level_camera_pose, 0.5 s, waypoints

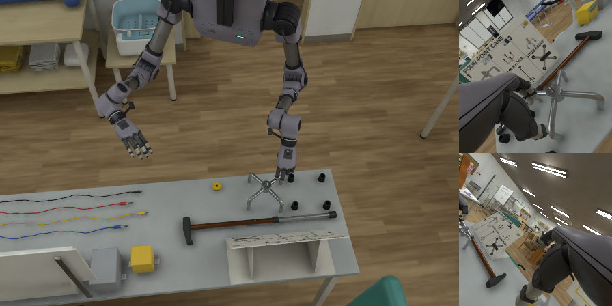R -316 1351 964, 36 82 -45, 51 -57 -64, 96, tips 15 -12 123, 26 105 124, 5 106 125, -16 106 122, -40 102 103. L 234 1525 980, -1 100 0, 15 0 99, 51, tips 15 -14 124, 23 -79 125, 5 -79 125, -11 -40 66, -27 -38 59. Base. Camera 1669, 1 82 58, 100 -1 0
R421838491536582455551443436096t500500500i500500500m500500500r500500500l500500500 L559881495499600500515500599051t500500500i500500500m500500500r500500500l500500500 B500500500

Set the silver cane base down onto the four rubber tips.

R421838491536582455551442436096 L545880485500600500506500600051
